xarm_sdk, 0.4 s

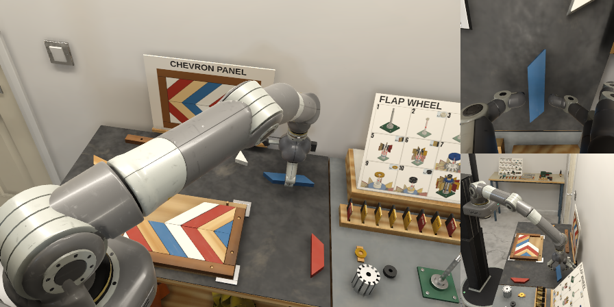R 771 -194 890, 5 1 -100, 97 24 5, 39, tips 0 -33 158, 30 123 159, 0 30 160, -30 124 157. Base. Camera -117 -325 1794, 68 26 -69, 38 -92 3
arm.set_servo_cartesian([770.5, -194.0, 889.9, 177.0, 0.0, 103.8])
arm.set_gripper_position(218)
arm.move_thumb(0.0, -32.6, 157.8)
arm.move_index(30.3, 122.5, 159.0)
arm.move_middle(0.0, 29.7, 159.9)
arm.move_ring(-30.3, 124.5, 157.1)
base.move(0.0, 0.0, 0.0)

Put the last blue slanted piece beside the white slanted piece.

arm.set_servo_cartesian([774.1, -193.3, 880.9, 176.2, 0.0, 103.8])
arm.set_gripper_position(214)
arm.move_thumb(0.0, -32.5, 157.8)
arm.move_index(30.3, 125.2, 156.4)
arm.move_middle(0.0, 29.8, 159.8)
arm.move_ring(-30.3, 123.9, 157.4)
base.move(0.2, 0.0, 0.0)
